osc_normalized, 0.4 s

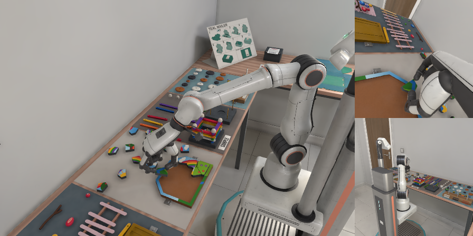R 480 359 43, -1 4 -100, 72 70 2, 20, tips 23 38 155, 25 93 157, 9 64 89, -14 60 79, -31 60 72. Camera 87 960 787, 38 -73 -57, -89 -46 -1

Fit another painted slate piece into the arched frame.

[-0.195, -0.052, 0.006, -0.019, -0.009, 0.504, 0.94, 0.000, 0.000, 0.000, 0.000, 0.000, 0.000, 0.000, 0.000, 0.000, 0.000, 0.000, 0.000, 0.000, 0.000, 0.000]
